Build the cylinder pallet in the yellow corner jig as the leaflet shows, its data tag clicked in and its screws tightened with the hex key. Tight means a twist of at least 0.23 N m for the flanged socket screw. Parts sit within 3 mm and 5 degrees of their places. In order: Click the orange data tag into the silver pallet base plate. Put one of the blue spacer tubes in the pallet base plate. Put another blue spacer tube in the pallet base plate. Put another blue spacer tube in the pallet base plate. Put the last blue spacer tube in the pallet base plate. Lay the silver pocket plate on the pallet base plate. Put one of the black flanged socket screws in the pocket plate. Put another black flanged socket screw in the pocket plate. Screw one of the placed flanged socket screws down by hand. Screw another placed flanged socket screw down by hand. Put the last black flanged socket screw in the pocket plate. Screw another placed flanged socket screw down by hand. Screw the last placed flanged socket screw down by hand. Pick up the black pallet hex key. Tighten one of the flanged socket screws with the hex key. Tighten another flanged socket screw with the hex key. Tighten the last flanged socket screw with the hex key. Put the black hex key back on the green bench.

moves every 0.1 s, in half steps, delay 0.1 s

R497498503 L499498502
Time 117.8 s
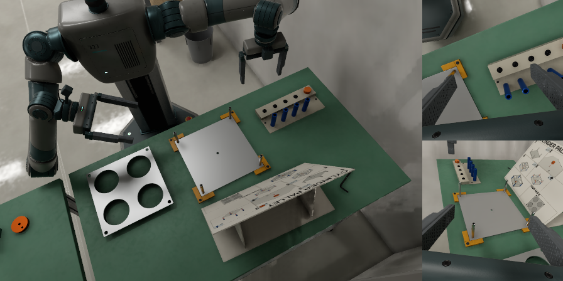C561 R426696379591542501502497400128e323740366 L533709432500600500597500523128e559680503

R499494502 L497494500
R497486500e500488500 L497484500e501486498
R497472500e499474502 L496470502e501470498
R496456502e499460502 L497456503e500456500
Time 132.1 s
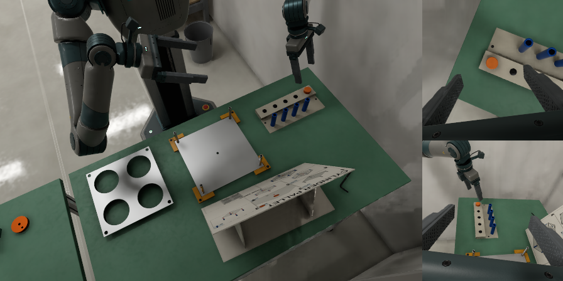C561 R484656403588542520524497403128e386700368 L580726448528594481445500417090e581684540

L524592486
L524586486
L520568490
L514550492
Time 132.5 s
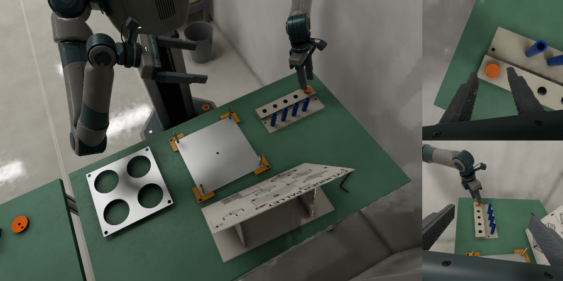C561 R484656403588542520524497403128e386700368 L585741445528594482445500417050e578688541

L506526495
hold
hold
hold
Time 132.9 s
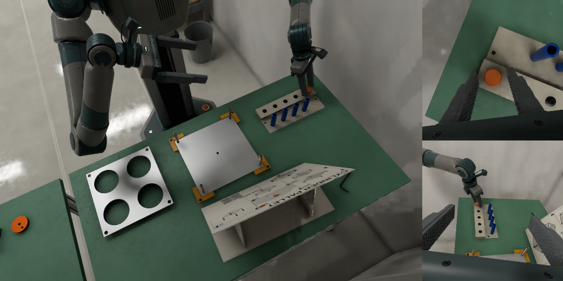C561 R484656403588542520524497403128e386700368 L587748444528594481445500417050e577691541

L498498501499500498460
L498498501499500498460
L498498501500500500468
hold
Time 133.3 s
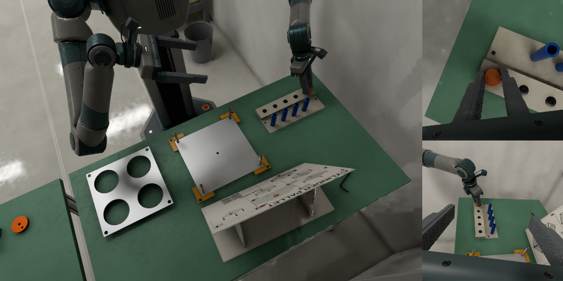C561 R484656403588542520524497403128e386700368 L587748444529594481445500417028e576691541

hold
hold
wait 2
R483508491501502504500 L497478502
R467522480501506512495 L494456499
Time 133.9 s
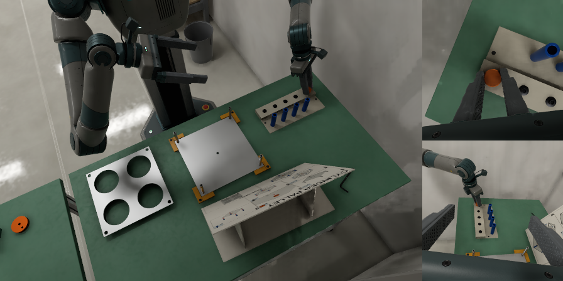C561 R484656403588542521524497403128e386700368 L587748444528594481445500417027e577691541

R440540463503508520500 L485426494500506500500
R420552451504510525497 L470410481501514502500
R405564438504512528500 L439418462503524500500
R394572431505514529497 L406442439504530502500
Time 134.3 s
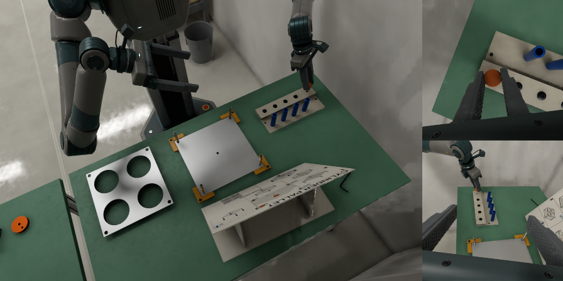C561 R478661399585549518521500402120e376699367 L586740444528594481443500418027e579687539

R389578427504516530500 L381470423502534503500e512526389
R385580425504516530496 L373486417502534503500e517508380
R386578427502516529500e380494539 L371494418502534503500e517496377
R386578427502516529500e387490544 L369498418501536504500e508498371
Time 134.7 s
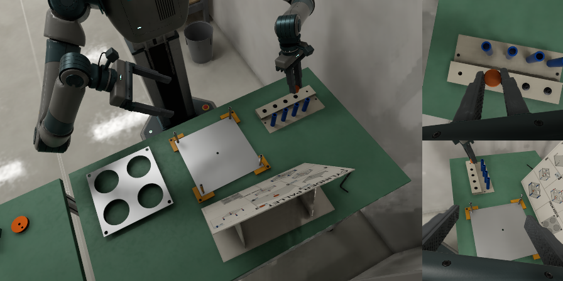C561 R460674386577563513512506401113e353698371 L570730433523595478429501429027e582691521

R386576427502516529500e392486544 L369498418500536503500e501496366
R385576425502518529500e398480545 L369498418500536503500e495492364
R383578426501518530500e406478546 L370500419500534503500e485494362
R385578428500518528500 L370504419500534503500e475496365
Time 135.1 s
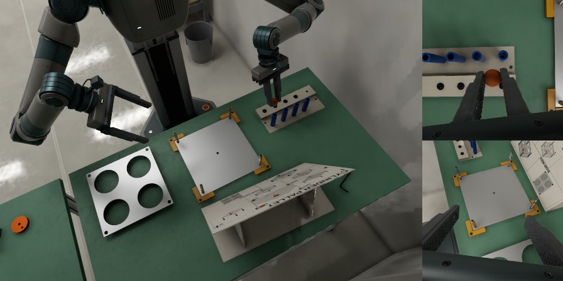C561 R437689371565576506499509400113e333696380 L544730416517595474415501448027e582690498

R386576427500518528500 L372510418498536501500e460510371
R386576427500520528500 L374518418498536501500e444524381
R389578427497520528500 L374530421497536502500e433536395
R396584429497520528500 L378540423496534501500e430538408
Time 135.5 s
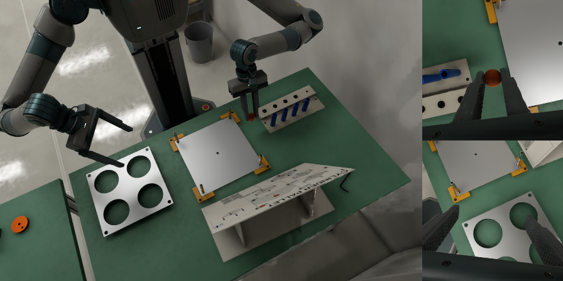C561 R420702359553585501488509401113e318691388 L524731403511595471406501465027e576692474

R420590441497520528500 L389544430494534499500
R450594456495520527500 L403544439494534499500
R479582473496518524500 L428538455494530499500
R497560487496514518500 L451528470496524501500
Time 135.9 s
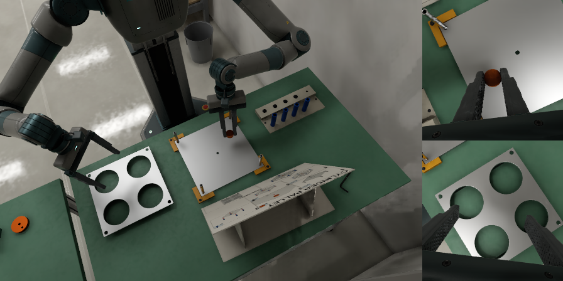C561 R402719346537593494474504404113e312690393 L501740388504595468401501488027e564697459

R505532496497508512500 L475516484
L489506496498506501500
R501500502498502501500
hold
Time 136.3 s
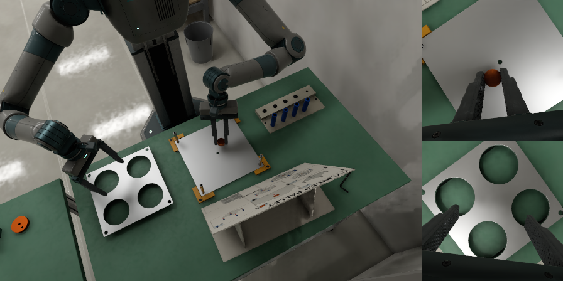C561 R401728344528596491468500405113e315693392 L494744383501594466400500499027e560699456

hold
hold
L501498502
R502496503 L502498503
R504496505 L504498502
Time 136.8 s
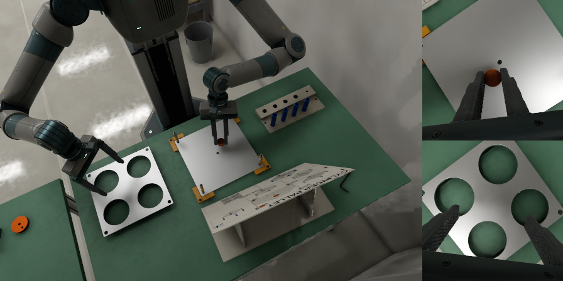C561 R401728344528596491467500406113e314692392 L494744383501594466400500499027e560699456

hold
hold
hold
L494506492
L485514478
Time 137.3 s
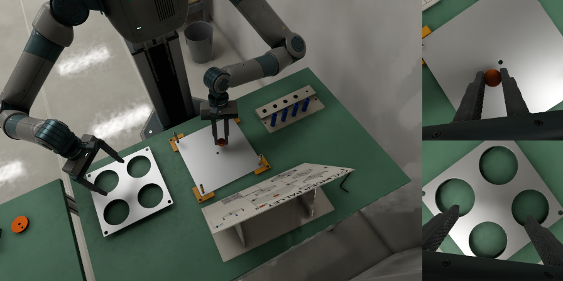C561 R402727344528596491467500406113e315693392 L495744383501594466400500499027e560699456

L480522468
R500498503 L477526465
L483526475
L491526489
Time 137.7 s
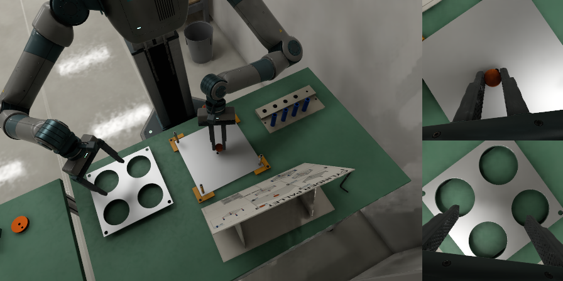C561 R402727344528596491467500406113e315693392 L492747379501594466400500499027e557701453

L499522498
L501522502
L501520502
L502528503500500500500
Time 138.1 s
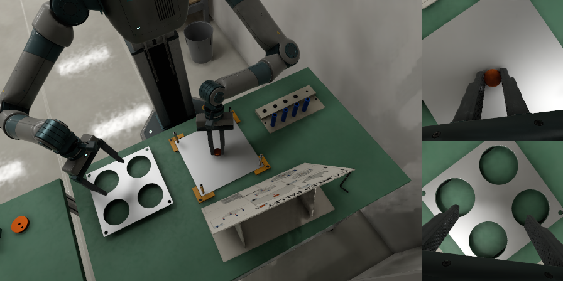C561 R401727344528595491467500406113e315693392 L491751376501594466400500499027e555702453

hold
hold
hold
L501518504
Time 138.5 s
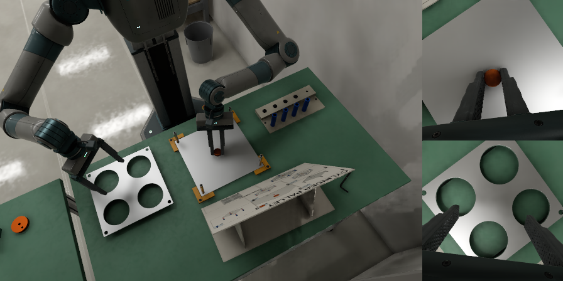C561 R401727345528595490467500406113e315693392 L491751376501593464400500499027e555703453

L501508504
L501500504
L501494504
L501492504
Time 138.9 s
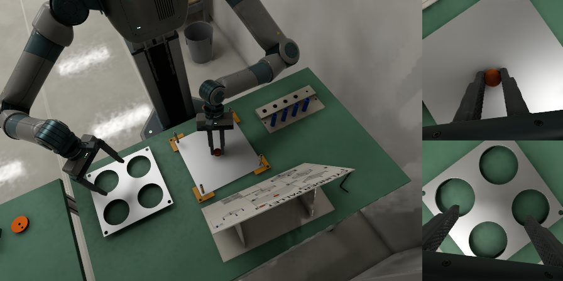C561 R401728344528596491467500406113e315693392 L491751376500594465400500499027e555703453

hold
hold
L501492504500500500518
hold
